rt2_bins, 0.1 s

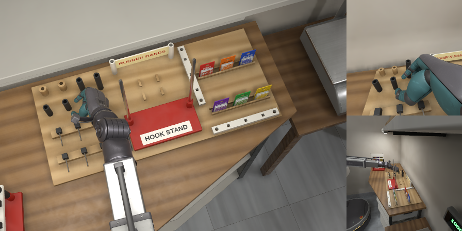R 813 -24 99, 34 58 -74, 87 -50 1, 14, tips 16 22 122, 16 65 123, 6 36 86, -9 31 77, -18 32 70. Camera 230 -79 1324, 33 -15 -93, -39 -92 1

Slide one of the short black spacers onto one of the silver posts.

0 134 130 123 127 129 127 220 128 130 127 128 125 127 128 127 127 128 128 128 128 128 127
